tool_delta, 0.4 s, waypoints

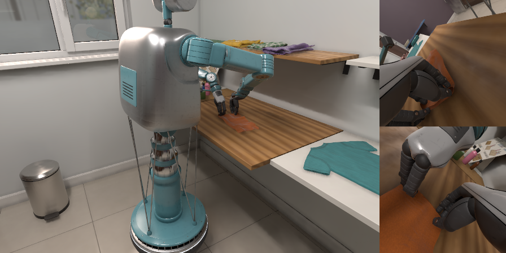R 264 532 1375, 2 100 -2, -32 3 95, 10, tips 16 32 124, 21 59 126, 4 54 125. L 178 529 1355, 14 99 -4, -32 9 94, 0, tips 15 -38 125, 21 -54 126, 4 -52 126. Base. Camera 1328, -1 41 91, 100 2 0

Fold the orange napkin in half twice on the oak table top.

R499496502500500500490t500507500i500489500m500493500 L501498501500500500499t500490497i499509498m500506499 B500500500
